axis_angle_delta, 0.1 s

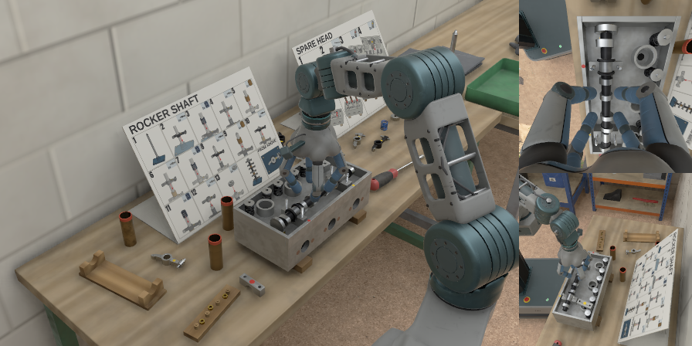R 418 -397 154, 0 0 -100, 52 -86 0, 48, tips 0 -33 158, 33 0 157, 0 33 157, -34 0 158. Base. Camera 34 570 908, 39 -72 -57, -89 -46 -1

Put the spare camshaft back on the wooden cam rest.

position: 0.1 0.0 -1.4; rotation: 0.98 -0.20 -0.08 0.1; gripper: 4.8; index: 0.0 0.0 0.0; middle: 0.0 0.0 0.0; ring: 0.1 0.0 0.0
